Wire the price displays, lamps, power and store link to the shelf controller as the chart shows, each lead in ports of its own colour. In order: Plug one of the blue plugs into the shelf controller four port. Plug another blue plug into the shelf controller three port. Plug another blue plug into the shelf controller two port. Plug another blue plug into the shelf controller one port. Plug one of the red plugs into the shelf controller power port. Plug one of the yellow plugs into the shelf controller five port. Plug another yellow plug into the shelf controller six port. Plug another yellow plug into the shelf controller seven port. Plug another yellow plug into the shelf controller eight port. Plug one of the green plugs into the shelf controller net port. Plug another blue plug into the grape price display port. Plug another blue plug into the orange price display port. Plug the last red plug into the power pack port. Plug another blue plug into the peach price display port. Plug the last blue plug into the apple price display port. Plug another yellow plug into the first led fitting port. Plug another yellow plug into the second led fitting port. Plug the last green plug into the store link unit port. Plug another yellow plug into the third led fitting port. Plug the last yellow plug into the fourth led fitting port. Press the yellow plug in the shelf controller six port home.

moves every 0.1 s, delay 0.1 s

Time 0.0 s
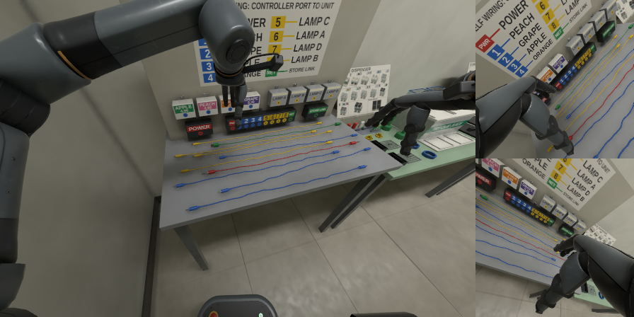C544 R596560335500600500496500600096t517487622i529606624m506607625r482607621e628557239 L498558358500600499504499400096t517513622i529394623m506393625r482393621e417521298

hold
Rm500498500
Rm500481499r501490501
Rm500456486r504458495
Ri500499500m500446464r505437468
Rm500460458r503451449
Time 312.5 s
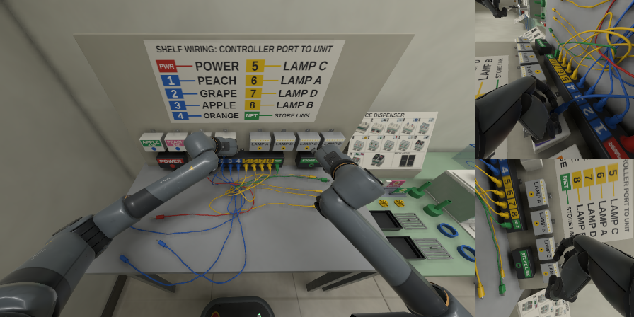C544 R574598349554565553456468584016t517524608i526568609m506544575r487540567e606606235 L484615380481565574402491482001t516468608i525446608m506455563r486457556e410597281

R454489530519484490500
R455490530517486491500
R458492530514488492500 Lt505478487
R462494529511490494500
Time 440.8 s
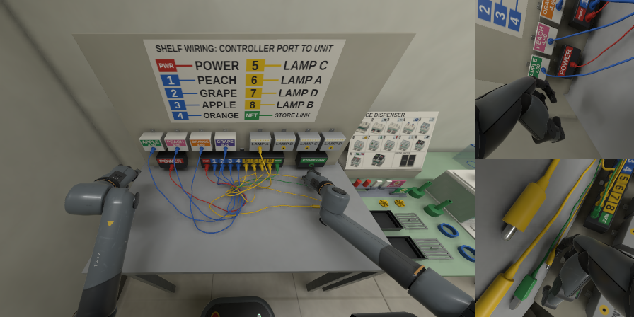C544 R594648369565541564425519564041t517507618i527585619m506544575r487540566e611600244 L394621335447581525480517403016t517476608i526432609m506456575r487460566e426623223

R500488495501502501500
R500483500501506504500e503495502
R498484502502512509500e497503505
R497488502502516512500
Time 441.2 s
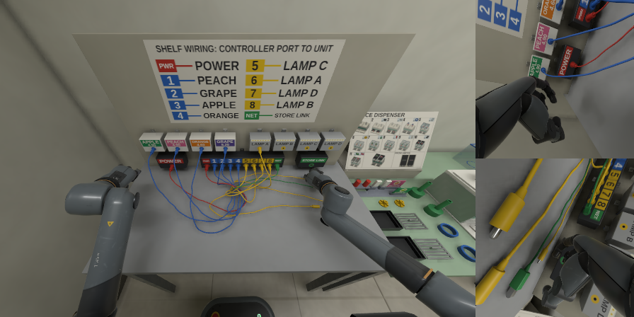C544 R594643367567543560429515569041t517507618i527585619m506544575r487540566e612599242 L394621335447581525480517403016t517476608i526432609m506456575r487460566e426623223

R498494501501512508500
hold
hold
hold
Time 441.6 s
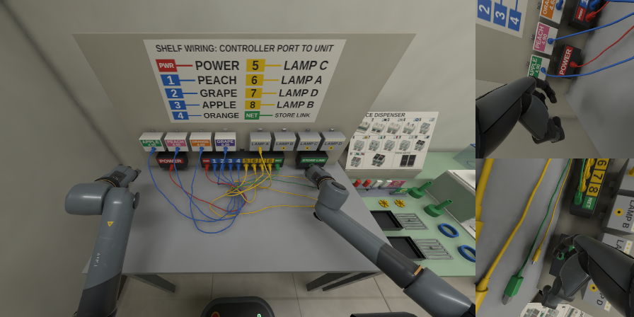C544 R593640367570549551438507578041t517507618i527585619m506544575r487540566e610602244 L394621335447581525480517403016t517476608i526432609m506456575r487460566e427623223

hold
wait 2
R499496501502509507500t500506492i499494492
R498491501503518513500t500511490i499489490
R497489501503522515500t500511492i499489493
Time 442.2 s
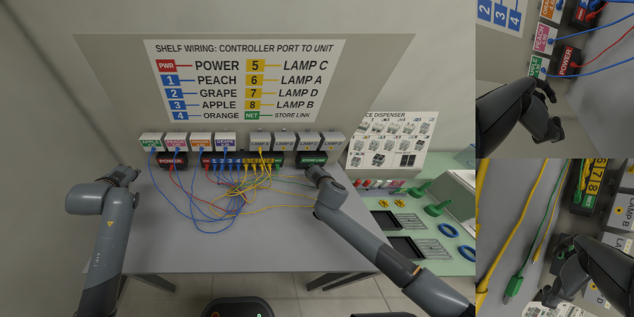C544 R593640367571551548442504581038t517509616i527583617m506544575r487540566e608603244 L394621335447581525480517403016t517476608i526432609m506456575r487460566e426623223

R498489502503522515500t500510496i499491497
R498490502503522515500t501504498i500496498
R499490502503522515500t501509498i499491497m500499498r500500498
R499490501503521515500t500501500i500498500m500499500r500500501
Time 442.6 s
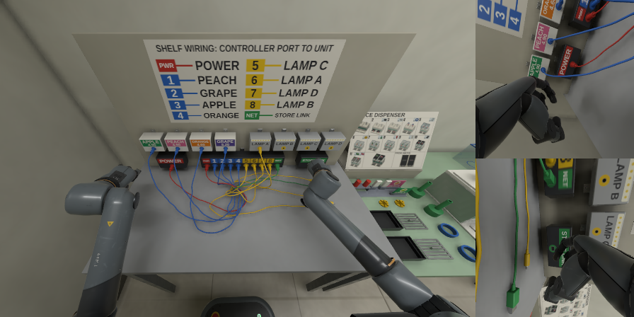C544 R592636367570566527473490596019t517522607i526570609m506544575r487540566e598611248 L394621335447581525480517403016t517476608i526432609m506456575r487460566e427623223

R499490501503521515500t500500501m500500501r500500501
R499490501503521515500t500501500i500497500m500501500r500501500
R499491501502520514500t500500501i500501501m500500501r500501500
R500493501502516511500t500499500
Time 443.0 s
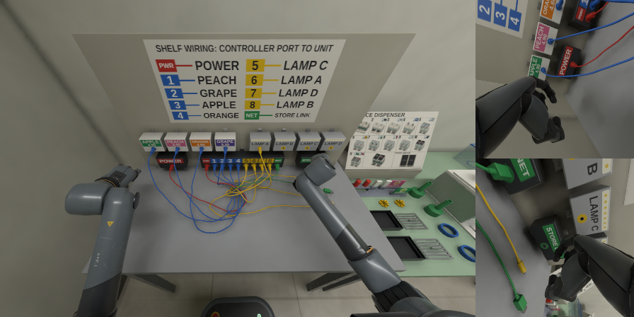C544 R592632367558581509508483598014t518524607i526567608m506544574r487540566e588616255 L394621335447581525480517403016t517476608i526432609m506456575r487460566e426623223

R500495501501510507500r500499501
R500497500500505503500
hold
hold
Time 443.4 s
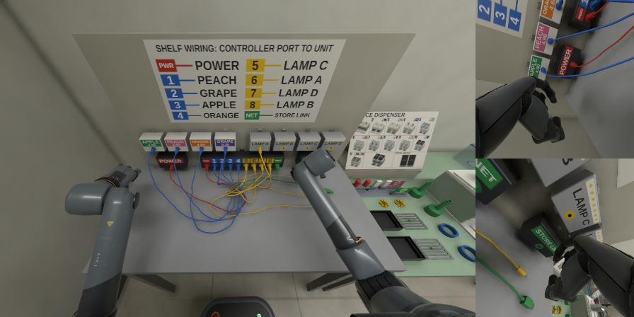C544 R591630367548588501527484595015t518524607i526568609m506543575r487540567e582617260 L394621335447581525480517403016t517476608i526432609m506456575r487460566e426623223

hold
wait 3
R500504500499499496500
R499510499497498491500e505497499
R497517498494497485500e506497500
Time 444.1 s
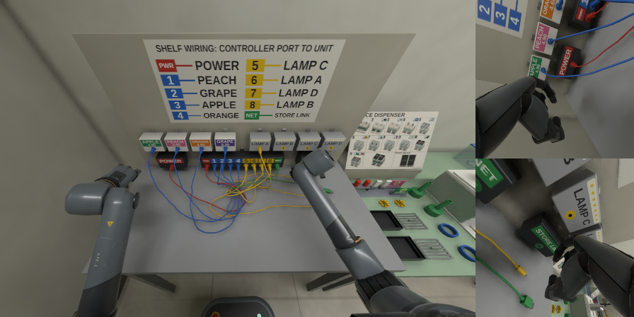C544 R591631367551586501526484595015t518524607i526568609m506543575r487540567e583617260 L394621335447581525480517403016t517476608i526432609m506456575r487460566e426623223

R497523497492496481500
R497526499493496482500
R497527501494496485500
R498528504497497491500
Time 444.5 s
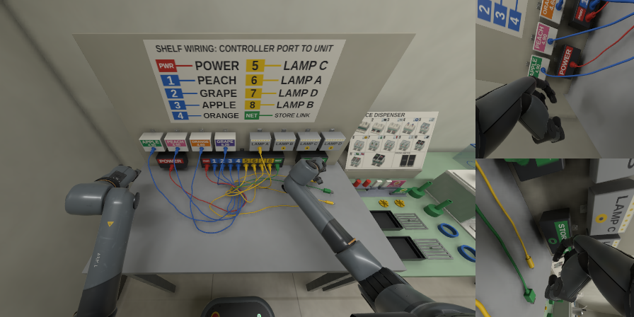C544 R591639366571570497517488598015t518524607i526568609m506543575r487540567e584616261 L394621335447581525480517403016t517476608i526432609m506456575r487460566e427623223

R499527507499499497500
R500523507
R500518505
R500512503
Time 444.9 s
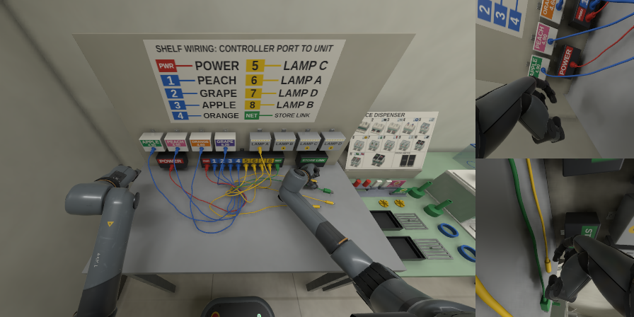C544 R590651368577564496514489598015t518524607i526568609m506543575r487540567e582616263 L394621335447581525480517403016t517476608i526432609m506456575r487460566e426623223

R500507501
R500505500
Ri500502500
hold
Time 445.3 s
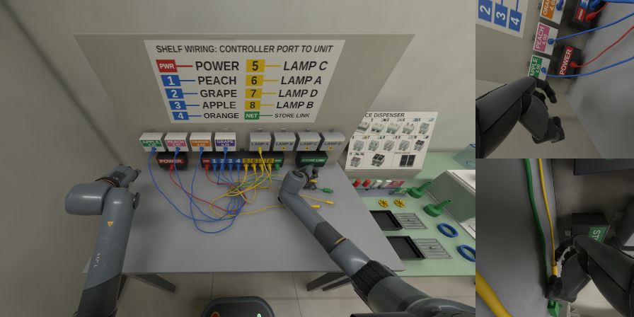C544 R591653369577564497514488598015t517524607i526568609m506543575r487540567e582616264 L394621335447581525480517404016t517476608i526432609m506456575r487460566e427623224

Rt500501500i500502501
hold
R499504500i500502502
L500500501
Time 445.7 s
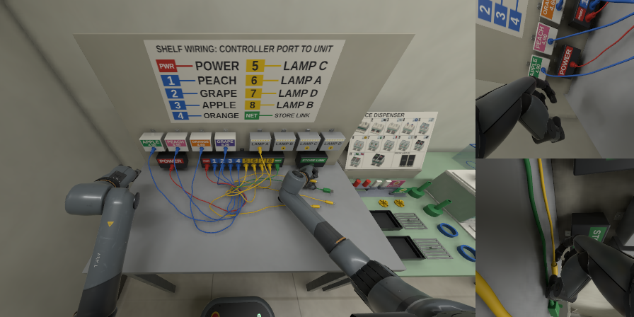C544 R590654369577564497514488598015t517524607i526568608m506543575r487540567e582616264 L394621335447581525480517403016t517476608i526432609m506456575r487460566e427623224

hold
Rt500500501i500503502
hold
R500505500t501503500i500499501
Rt501505500i500496501
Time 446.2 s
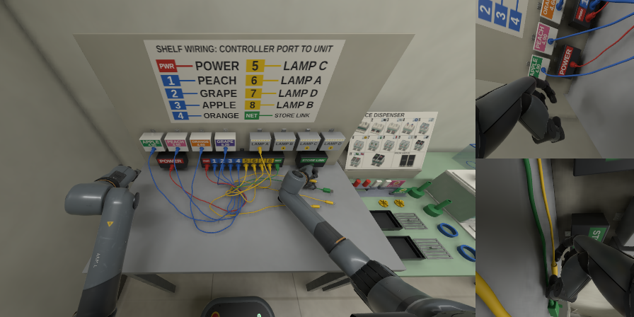C544 R590653369577564497514488598015t517524608i526568608m506543575r487540567e581616264 L394621335447581525480517403016t517476608i526432609m506456575r487460566e427623224

Ri500496501
Ri499495500
Rt500502500i500495500 L501500501
Ri500495500
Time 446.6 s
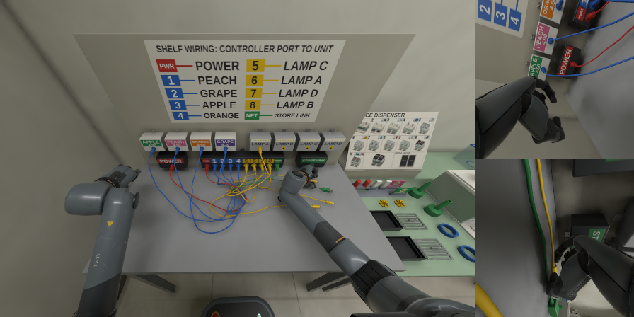C544 R590653370577564497514488598009t517528608i526565609m506543575r487540567e581616264 L394621335447581525480517403016t517476608i526432609m506456575r487460566e427623223

Rt500502499i500495500
R501505498t500503499i500495500
hold
Rt500503500i500496500
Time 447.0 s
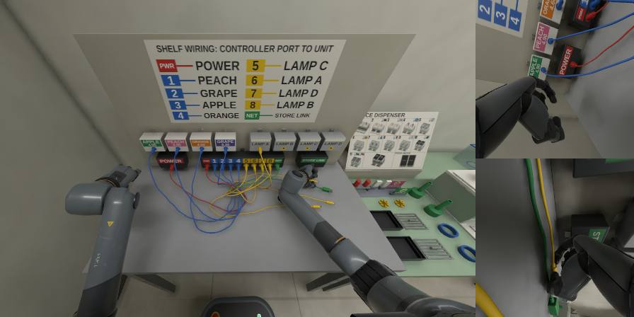C544 R590653370577564497514488598004t517531607i525560608m506543575r487540567e581616264 L394621335447581525480517403016t517476608i526432609m506456575r487460566e427623224

Rt500503500i500498501
Rt501502499i500497499m500500499r500500499
Rt502510495i499490495m500500497r500500498
Rt503518491i499483490r500500497
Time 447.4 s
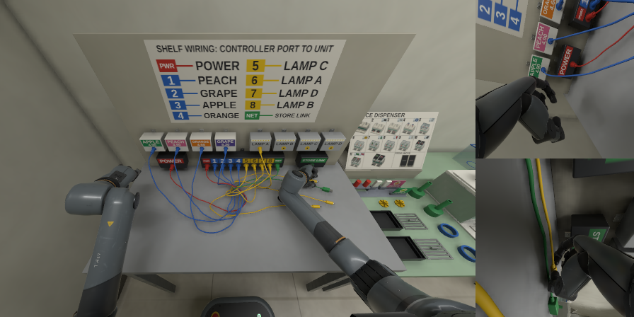C544 R590653370577564497514488598001t517533608i525558608m506543575r487540567e581616264 L394621335447581525480517403016t517476608i526432609m506456575r487460566e427623224

R501504498t504520489i499482489m500500497r500500497
R501501498t504520489m500500497r500500497
R501498497i499481488m500500497r500500497
R502493498t505520488m500500497r500500497
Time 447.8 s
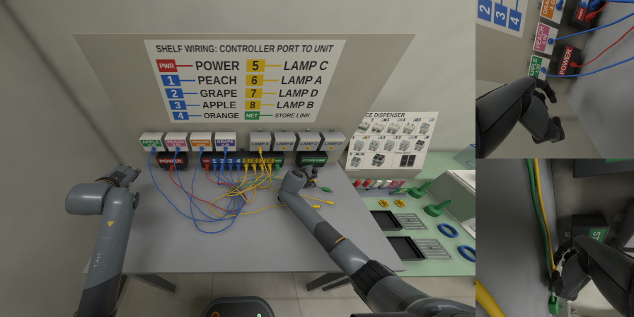C544 R590653369577564497514489598000t515534608i525557608m506544571r487540563e581616264 L394621335447581525480517403016t517476608i526432609m506456575r487460566e427623223

R501490500t506519489i499482488m500500497r500500497
R500493500t505515492i499486491m500500497r500500497
Rt504511495i499490494m500500497r500501497
Rt504510496i499490495m500500497
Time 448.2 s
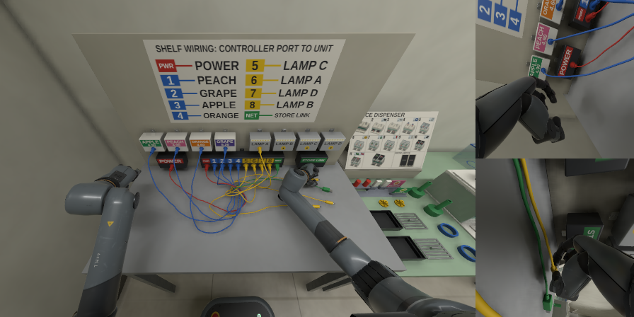C544 R590651369577564496514489598000t514534608i525556609m506544568r487540560e582616264 L394621335447581525480517403016t517476608i526432609m506456575r487460566e426623223

Rt504510495
Rm500501498r500501499
hold
hold
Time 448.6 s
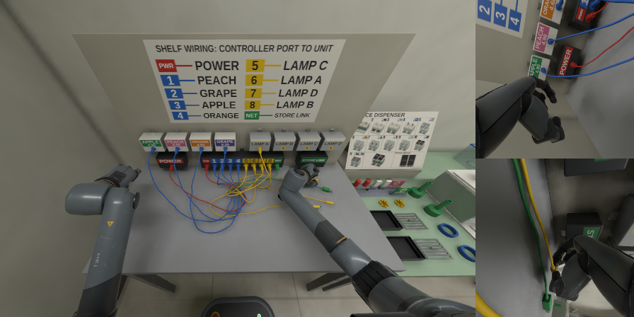C544 R590650369577564496514489598000t515534608i525556609m506544564r487541557e582616263 L394621335447581525480517403016t517476608i526432609m506456575r487460566e426623223

R500493496
R500484492
R500474487
R499467484499499500500e511498490
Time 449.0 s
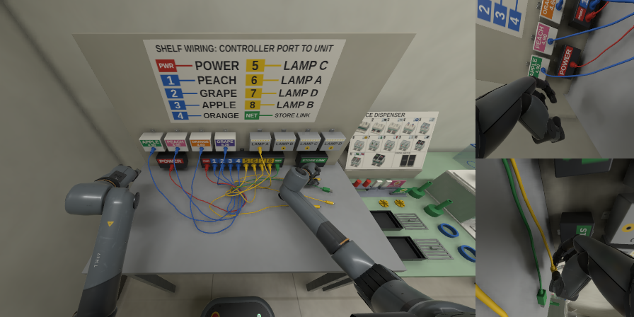C544 R590646366577564496514489598000t515534608i525556609m506545563r487542557e583616262 L394621335447581525480517403016t517476608i526432609m506456575r487460566e426623223

R495467484496495500500t504511494i499489493r500501500
R491470487493492500500t504514493i499488492
R487475492491488500500t505516492i499486491
R483480496488484500500t505518491i499484489
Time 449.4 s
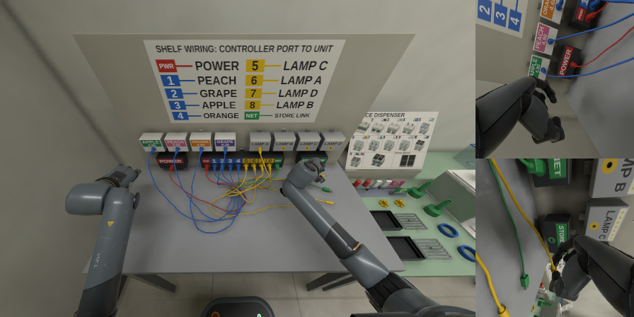C544 R587632360576564499504496600000t514534608i525556609m506545563r486543557e587616258 L394621335447581525480517403016t517476608i526432609m506456575r487460566e426623223

R479484499486481500500t506519489i499482487
R477485501486479501500t506521488i498481486
R478486501488478501500
R478487500489478501500
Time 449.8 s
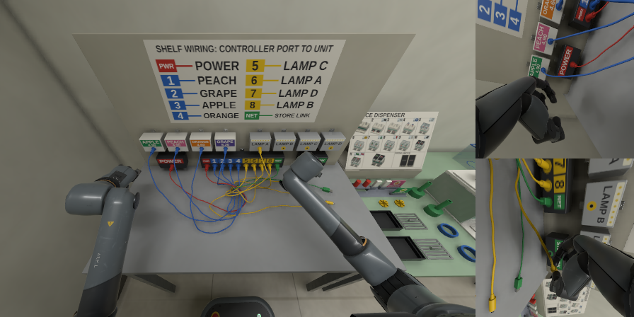C544 R578625360575565509474516595000t514534608i525556609m506545563r486543557e590613260 L394621335447581525480517403016t517476608i526432609m506456575r487460566e427623223

R478487500492478501500
R479487500495477501500
R479488500497476502500
R480488499499476502500
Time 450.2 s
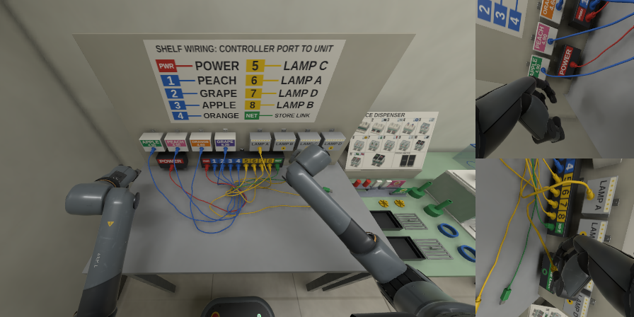C544 R568619361568568528443526578000t514534608i525556609m506545563r486543557e593611261 L394621335447581525480517403016t517476608i526432609m506456575r487460566e427623223

R481488499502476502500
R482488499504476503500
R482489499506475504500
R483489500508475505500
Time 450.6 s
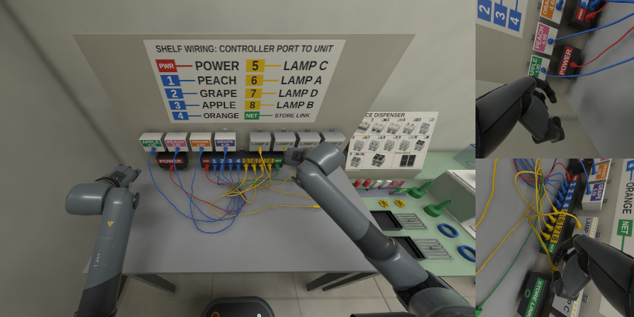C544 R559614361551568553417521552000t514534608i525556609m506545563r486543557e599608258 L394621335447581525480517403016t517476608i526432609m506456575r487460566e427623223

R484491501508476505500
R486493504507479504500
R489497509505483503500
R492502515504487503500
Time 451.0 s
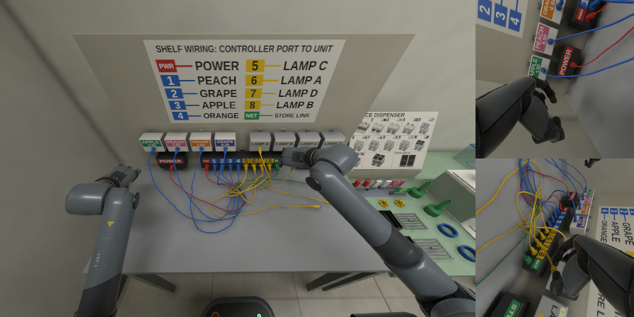C544 R552610363527564572404512526000t514534608i525556609m506545563r486543557e605604254 L394621335447581525480517403016t517476608i526432609m506456575r487460566e426623223

R495507521503492502500
R498511523
R499509519t507519489i499482487
R499506512t507521488i498481486
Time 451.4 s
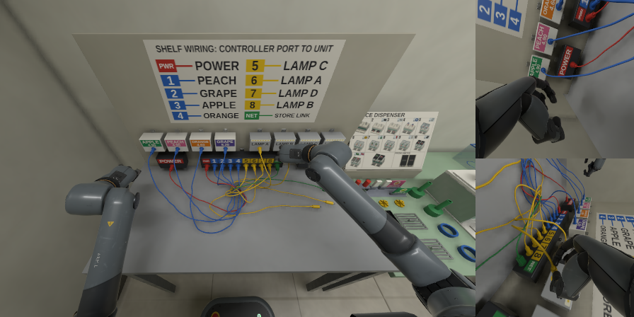C544 R549614372516562577401509513000t514534608i525556609m506545563r486543557e605602258 L394621335447581525480517403016t517476608i526432609m506456575r487460566e426623223

R500503506t507519489i499482487
Rt506515492i499486490m500501499r500501499
Rt505511494i499489493
Rt504510495i499490494
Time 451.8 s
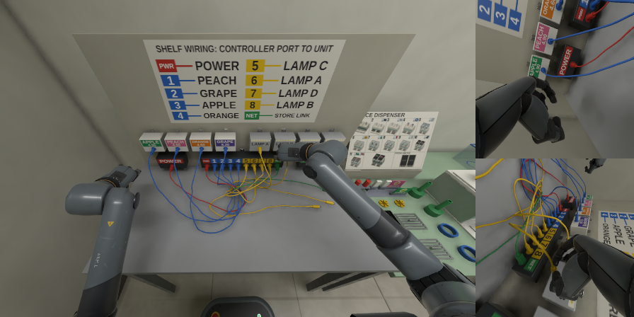C544 R548615375516562577401509513000t514534608i525556609m506545563r486543556e604602261 L394621335447581525480517403016t517476608i526432609m506456575r487460566e427623223

Rt504510495
Rm500500501
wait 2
R500499502498501501500
R500498505497502501500
